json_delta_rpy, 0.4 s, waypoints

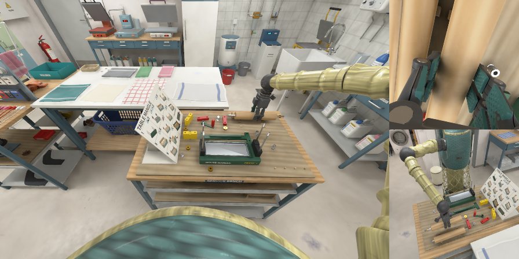R 896 -258 101, -1 1 -100, -99 -16 1, 49. Base. Camera 132 13 685, 69 12 -71, 17 -98 0

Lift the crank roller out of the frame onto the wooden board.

{"arm": {"position": {"x": 9.5, "y": -4.2, "z": -43.4}, "rotation": {"roll": -0.4, "pitch": -0.6, "yaw": -0.5}, "grip": 0.27}}
